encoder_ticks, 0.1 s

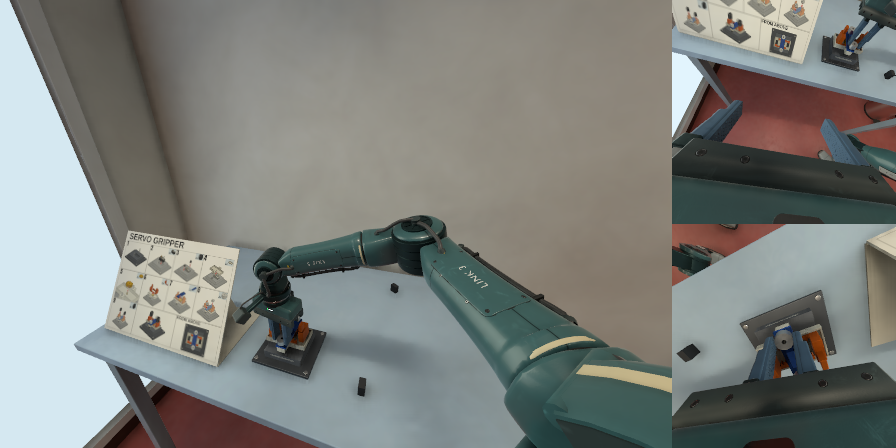R joints 93 23 -109 77 -83 74 -73, 533 -120 886, 0 0 -100, 81 58 0, 25. L joints 4 76 -6 124 -92 51 -14, 439 270 981, 51 -52 -69, -71 -71 0, 110. Torso joints 395. Base. Camera 111 -44 1360, 81 -44 -39, -48 -88 0
3104,2314,808,2925,1100,2884,1214,25,2092,2913,1985,3456,1001,2625,1888,110,395,0,0,2048

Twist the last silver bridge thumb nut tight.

3109,2310,792,2923,1112,2872,1507,12,2088,2911,1983,3455,997,2622,1886,110,398,0,0,2048
